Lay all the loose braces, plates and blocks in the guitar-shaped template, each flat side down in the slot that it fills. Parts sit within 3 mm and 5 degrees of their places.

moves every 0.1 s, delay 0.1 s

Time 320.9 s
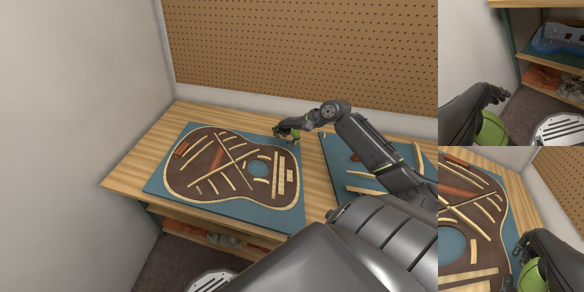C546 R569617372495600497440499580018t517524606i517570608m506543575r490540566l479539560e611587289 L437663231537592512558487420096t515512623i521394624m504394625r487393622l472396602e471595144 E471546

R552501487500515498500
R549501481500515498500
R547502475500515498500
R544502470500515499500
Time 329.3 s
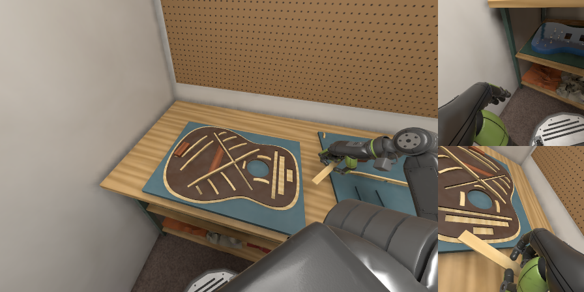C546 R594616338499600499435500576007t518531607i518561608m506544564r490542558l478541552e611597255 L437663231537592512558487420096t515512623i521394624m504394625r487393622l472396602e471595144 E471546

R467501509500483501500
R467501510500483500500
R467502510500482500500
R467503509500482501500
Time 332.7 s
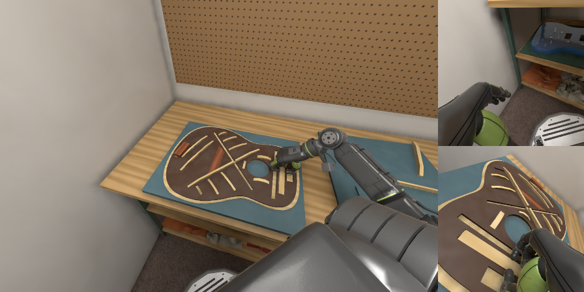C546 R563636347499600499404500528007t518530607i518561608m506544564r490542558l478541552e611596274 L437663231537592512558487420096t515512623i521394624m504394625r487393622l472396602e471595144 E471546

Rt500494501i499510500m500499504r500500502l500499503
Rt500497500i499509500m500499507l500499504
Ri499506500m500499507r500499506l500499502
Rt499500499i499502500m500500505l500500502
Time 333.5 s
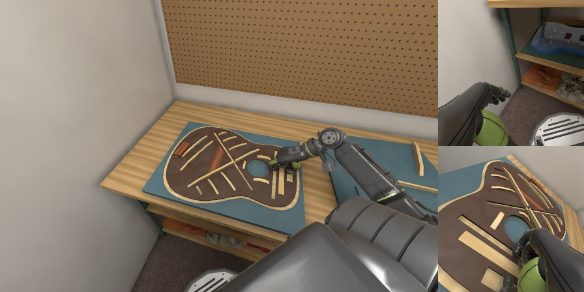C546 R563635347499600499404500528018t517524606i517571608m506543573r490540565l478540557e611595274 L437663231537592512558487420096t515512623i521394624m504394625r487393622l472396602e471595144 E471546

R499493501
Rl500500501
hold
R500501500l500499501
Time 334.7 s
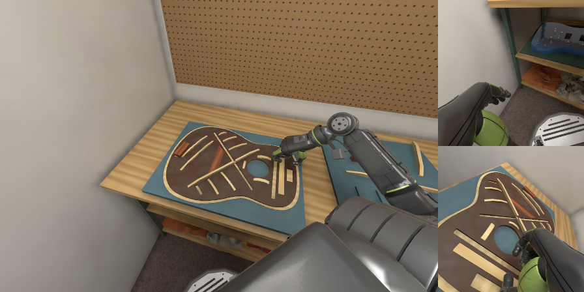C546 R563620347499600499404499528017t517524606i517570608m506543574r490540566l479539559e612592277 L437663231537592512558487420096t515512623i521394624m504394625r487393622l472396602e471595144 E471546

R499488500
R499495500
hold
hold
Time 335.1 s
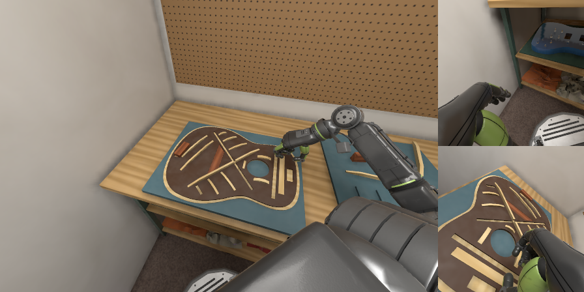C546 R563615347499600499404499528017t517524606i517570608m506543574r490540566l479539559e614589278 L437663231537592512558487420096t515512623i521394624m504394625r487393622l472396602e471595144 E471546

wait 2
Rt501500501i500501502m500500501
Rt501495509i500508511m499501512
Rt502482517i501521517m498513534
Rt499471515i504529512m499544546
Rt498471506i505522504m501557535
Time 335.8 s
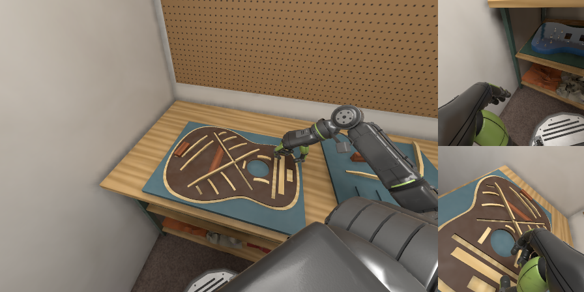C546 R563615347499600499404499528031t518517617i517581621m505545591r490540566l479539559e614589278 L437663231537592512558487420096t515512623i521394624m504394625r487393622l472396602e471595144 E471546

Rt498482500i506510500m502545514
Rt498492499i504505499m501524501
Rm500509499
hold
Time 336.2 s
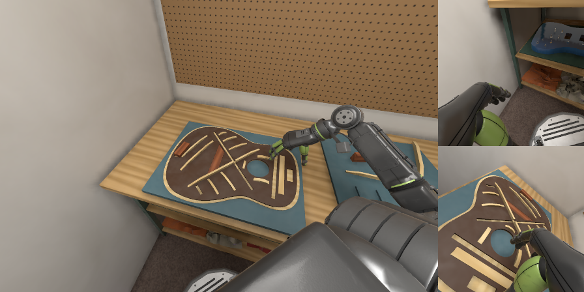C546 R563615347499600499404499528096t516488623i523604625m506603626r490540566l479539559e614589278 L437663231537592512558487420096t515512623i521394624m504394625r487393622l472396602e471595144 E471546

R503498501500501500500t500511501i500484501m500488500
R509493502500504499500
R517492504500507499500t500514500i500487500m500488500
R526493506500511500500t500512500i500488500m500488500
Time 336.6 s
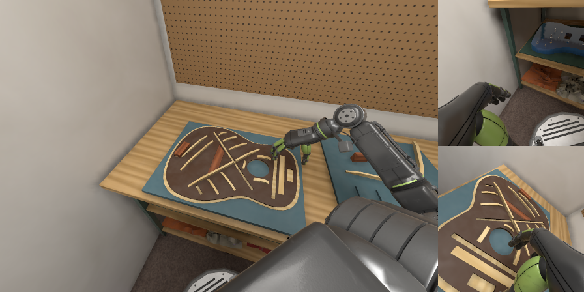C546 R566613347500600499405500532079t515498624i524590625m506595625r490540566l479539559e614589277 L437663231537592512558487420096t515512623i521394624m504394625r487393622l472396602e471595144 E471546

R534496508500514500500t500514500i500487500m500488500
R540498508500516500500t500514500i500487500m500488500
R542499509500517499500t500512500i500493500m500488500
R543499509500518499500t500510500i500495500m500489500
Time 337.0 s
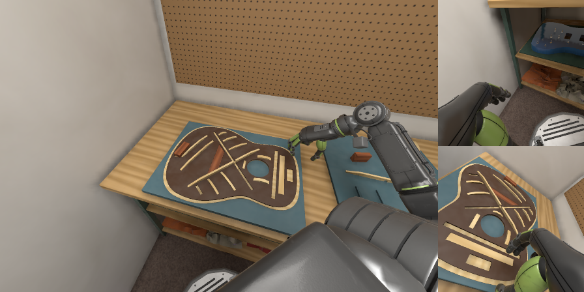C546 R579611350499600499413499549051t515513624i524577625m506582625r490540566l479539559e614591274 L437663231537592512558487420096t515512623i521394624m504394625r487393622l472396602e471595144 E471546

R542499509500518499500t500502500i500497500m500495500
R542500509500518499500t500502500m500497500e502497495
R542501510501517499500r500500499e503496496
R543500510501517499500t500506499i500497499m500496499r500500497l500501498
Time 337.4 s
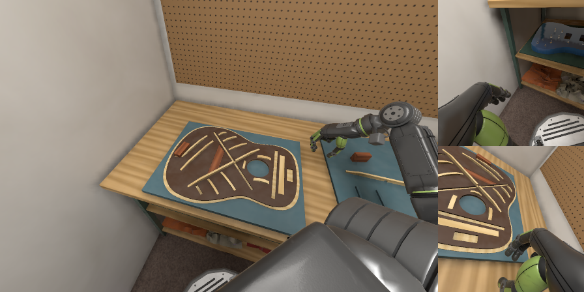C546 R599611354499600499429500571036t515521624i524571625m506572625r490540566l479539559e614591271 L437663231537592512558487420096t515512623i521394624m504394625r487393622l472396602e471595144 E471546

R543500509500518499500t500501500i500499500m500499500r499500500l501500500
R542500509500518499500t500505499i500497500m500497499r500500499l500500499
R542500510500518499500t500499501i500501501m500501501r500500501l500500501
R542499510501517499500r500500501l500500501
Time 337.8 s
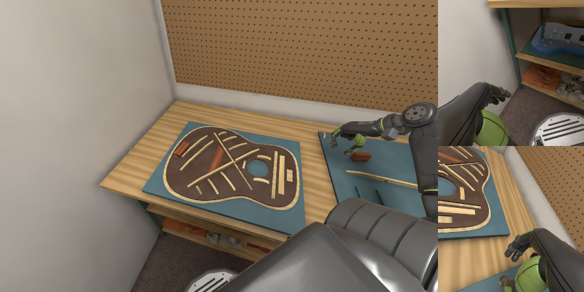C546 R618611357499600500450500587030t515524624i524569625m506569625r490540565l479539559e615589272 L437663231537592512558487420096t515512623i521394624m504394625r487393622l472396602e471595144 E471546

R542499510501517498500
R542500510500518498500t500499500
R542501510500518499500
R543503510501518499500e504487510
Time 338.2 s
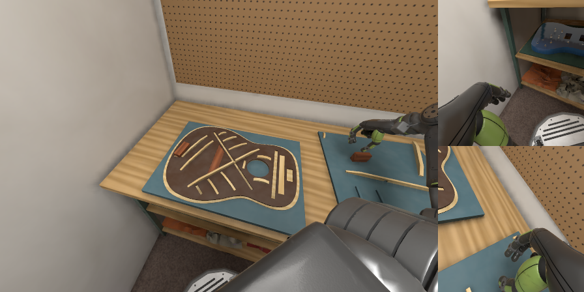C546 R639611362499600500478500598032t515523625i524570626m506570626r490540566l479539560e616585277 L437663231537592512558487420096t515512623i521394624m504394625r487393622l472396602e471595144 E471546

R540506509501516499500
R533510507500514499500
R523514506500510498500
R511515504500505498500
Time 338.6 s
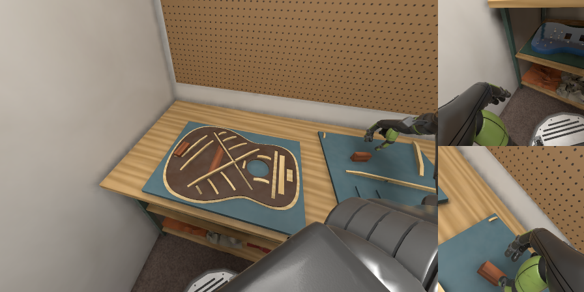C546 R654614364499600500499500600032t515523625i524570626m506570626r490540566l479539560e617581280 L437663231537592512558487420096t515512623i521394624m504394625r487393622l472396602e471595144 E471546

R503511502
R499506500
hold
hold
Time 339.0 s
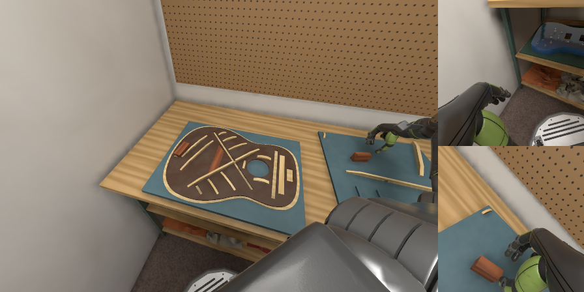C546 R657619365500600500503500600033t515523625i524570626m506570626r490540566l479539560e616581281 L437663231537592512558487420096t515512623i521394624m504394625r487393622l472396602e471595144 E471546

hold
R495505500501501500500
R491510500501502501500
R490514499
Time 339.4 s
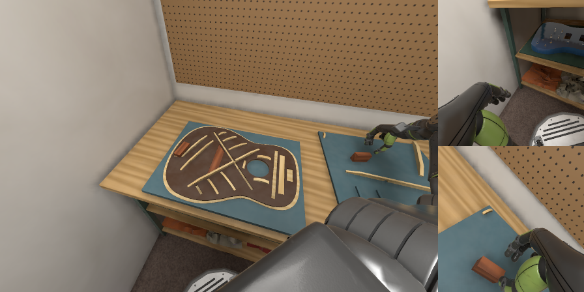C546 R656620365500600501504499600033t515523625i524570626m506570626r490540566l479539560e616582280 L437663231537592512558487420096t515512623i521394624m504394625r487393622l472396602e471595144 E471546

R492516500500501500500
R495517500
R497516500
R499512500
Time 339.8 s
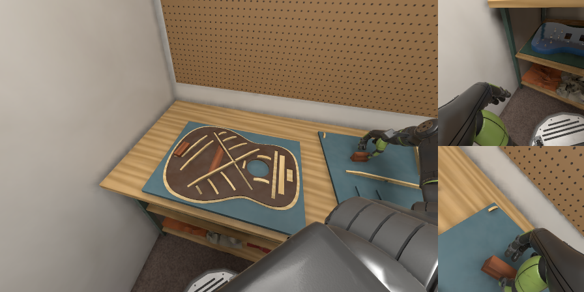C546 R654627365500600501506499600033t515523625i524570626m506570626r490540566l479539560e615586279 L437663231537592512558487420096t515512623i521394624m504394625r487393622l472396602e471595144 E471546

R499509500
R499505500
hold
hold
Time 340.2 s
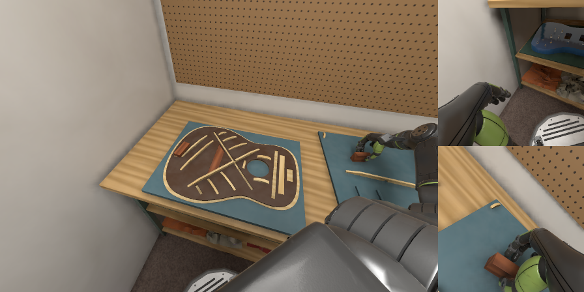C546 R654630365500600501506499600033t515523625i524570626m506570626r490540566l479539560e614588279 L437663231537592512558487420096t515512623i521394624m504394625r487393622l472396602e471595144 E471546

Rt500506500i500494500m500494500
hold
Rt500505500i500493500m500494500
Rt500505500i500494500m500494500
Rt500505500i500494500m500494500
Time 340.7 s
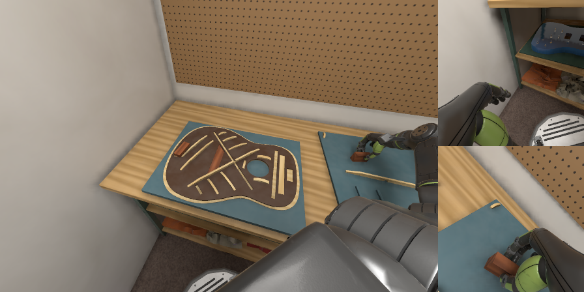C546 R654630365500600501506499600020t515528625i524563626m506563626r490540566l479539560e614588279 L437663231537592512558487420096t515512623i521394624m504394625r487393622l472396602e471595144 E471546

Rt500502499i500498499m500498499
Rt501507498i499497498m500498498r500500499l500500499
Rt501509497i499496498m500497497r500500497l501500497
Rt501509498
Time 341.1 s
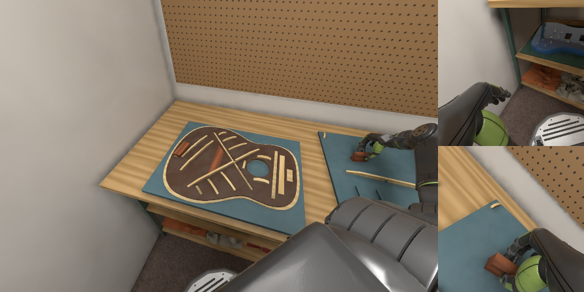C546 R654630365500600501506499600019t515528625i524562625m506562625r490540565l478539559e614588279 L437663231537592512558487420096t515512623i521394624m504394625r487393622l472396602e471595144 E471546

R499496500m500496499r500500497l501500497
R499491500r500500497
R498484501r500500497l500500498
R498479501
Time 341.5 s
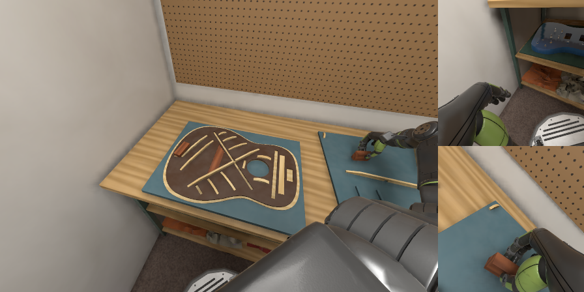C546 R654627365500600501506499600018t515529624i524562625m506562626r490540561l479539555e614587278 L437663231537592512558487420096t515512623i521394624m504394625r487393622l472396602e471595144 E471546

R499474500r500501497l500501498
R499471500
R498473501
R498478500r500501499l500501499
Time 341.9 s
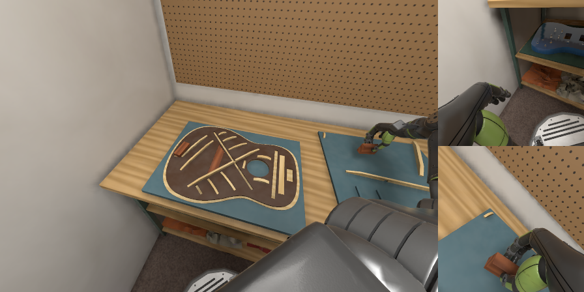C546 R654616365500600501506499600018t515529624i524562625m506562626r490541559l479540553e616584279 L437663231537592512558487420096t515512623i521394624m504394625r487393622l472396602e471595144 E471546

R499485500
R499491501
hold
R498499500
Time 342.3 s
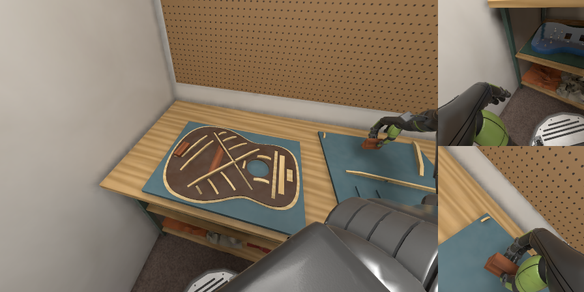C546 R654610365500600501506499600018t515529624i524562625m506562626r490542558l478541552e617581280 L437663231537592512558487420096t515512623i521394624m504394625r487393622l472396602e471595144 E471546

hold
hold
R492500498500497500500e501499495
R485500496500494500500
R477501494500490500500
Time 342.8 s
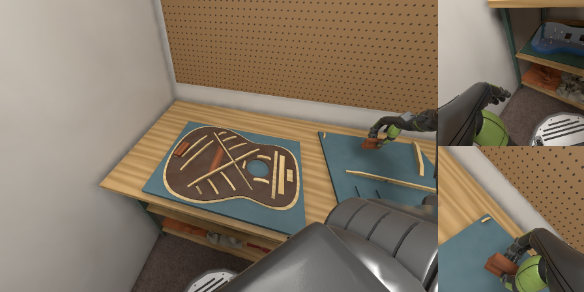C546 R653610365500600501504499600018t515529624i524562625m506562626r490542558l478541552e617581279 L437663231537592512558487420096t515512623i521394624m504394625r487393622l472396602e471595144 E471546

R469501493500486500500
R464501492499484500500
R461500491499482500500
R460501490500482500500
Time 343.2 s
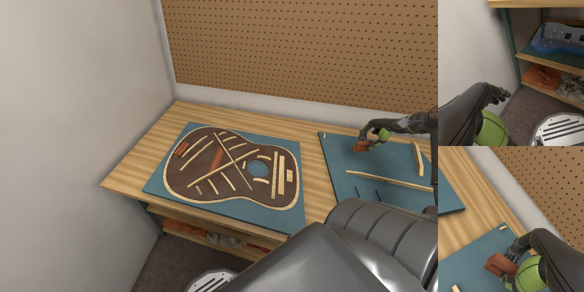C546 R641610362500600501485499599018t515529624i524562625m506562626r490542558l478541552e616585275 L437663231537592512558487420096t515512623i521394624m504394625r487393622l472396602e471595144 E471546

R459501490500482501500
R459501490499481501500
R459500490499481500500
R459500491500482500500e500503495
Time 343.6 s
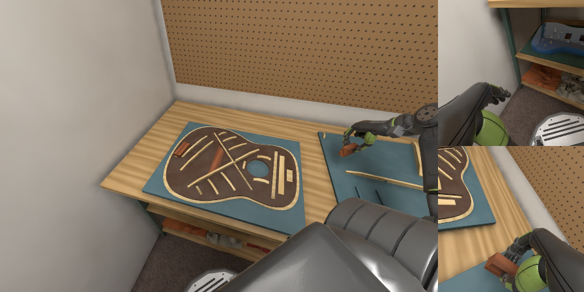C546 R622610357500600500455500590018t515529624i524562625m506562626r490542558l478541552e615590271 L437663231537592512558487420096t515512623i521394624m504394625r487393622l472396602e471595144 E471546

R460501491500482501500
R460502490499482501500
R460501490499481500500
R460501490500481500500
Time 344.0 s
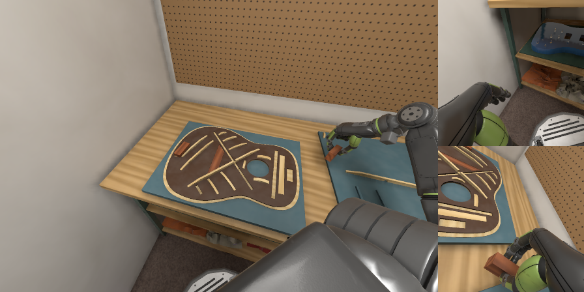C546 R607610353500600501436500577018t515529624i524562625m506562626r490542558l478541552e615590270 L437663231537592512558487420096t515512623i521394624m504394625r487393622l472396602e471595144 E471546

R460500490500482501500
R460501490499482501500
R460503491499482500500
R460506491500482500500
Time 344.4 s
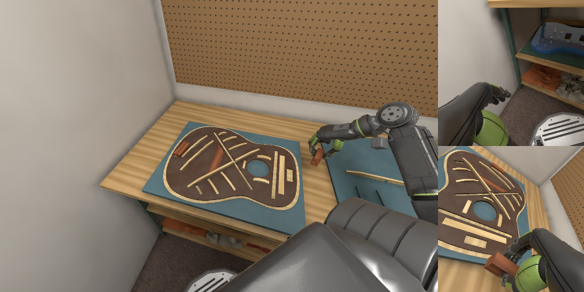C546 R587610349500600500415500553018t515529624i524562625m506562626r490542558l478541552e614591271 L437663231537592512558487420096t515512623i521394624m504394625r487393622l472396602e471595144 E471546

R461510490500482501500
R467516492500485501500e500499503
R475520494500489501500
R486520497500493501500
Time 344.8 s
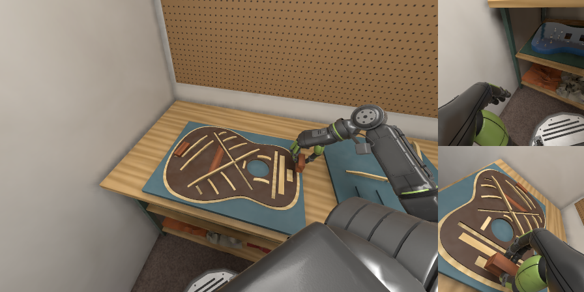C546 R573614345500600501405500533018t515529624i524562625m506562626r490542558l478541552e614591273 L437663231537592512558487420096t515512623i521394624m504394625r487393622l472396602e471595144 E471546

R494516499
R498510500500500500500
hold
hold
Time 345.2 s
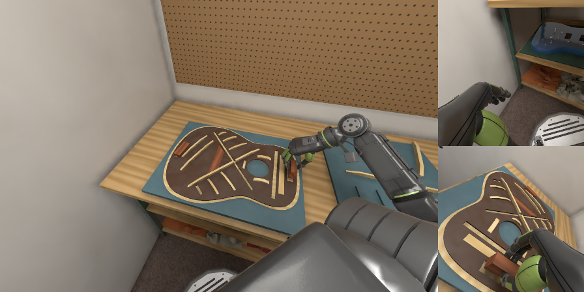C546 R570621344500600501404500527018t515529624i524562625m506562626r490542558l478541552e613592272 L437663231537592512558487420096t515512623i521394624m504394625r487393622l472396602e471595144 E471546

hold
R501504499500501500500
R502506498501503500500
R501507498
R499507500
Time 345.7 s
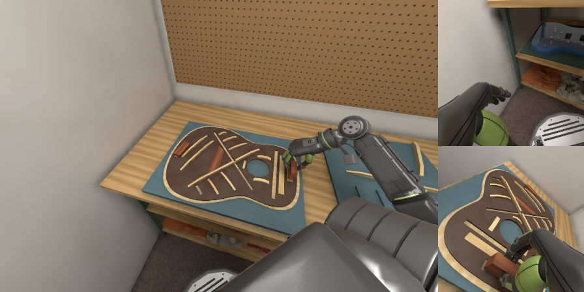C546 R570622344500600501404499529018t515529624i524562625m506562626r490542558l478541552e613593271 L437663231537592512558487420096t515512623i521394624m504394625r487393622l472396602e471595144 E471546

R498507501
R498505501
R500504500
hold
